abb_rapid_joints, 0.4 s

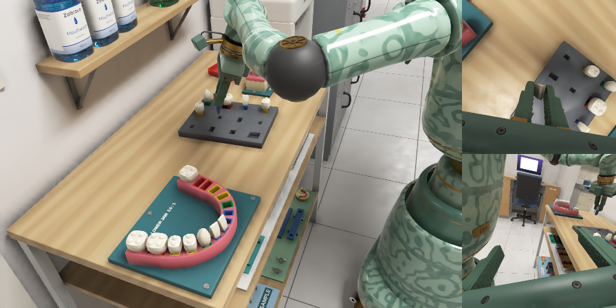R joints 10 46 -24 124 -79 72 -123, 305 -84 136, -18 98 -10, 89 20 41, 110. L joints 86 64 -79 108 -151 106 53, 528 386 131, 26 23 -94, 69 -72 1, 16. Torso joints 268. Camera -36 970 589, 54 -58 -61, -77 -64 -7
T_ROB_R: MoveAbsJ [9.8,46.4,-24.5,123.9,-79.3,72.2,-122.7], vmax, fine, tool0;
T_ROB_R: g_MoveTo 110.0;
T_ROB_L: MoveAbsJ [85.7,64.5,-78.8,107.7,-150.9,106.4,53.0], vmax, fine, tool0;
T_ROB_L: g_MoveTo 15.6;
Set_torso [268.0];

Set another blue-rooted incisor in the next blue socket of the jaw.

T_ROB_L: MoveAbsJ [83.1,74.0,-77.5,112.9,-152.1,110.5,64.5], vmax, fine, tool0;
T_ROB_L: g_MoveTo 0.0;
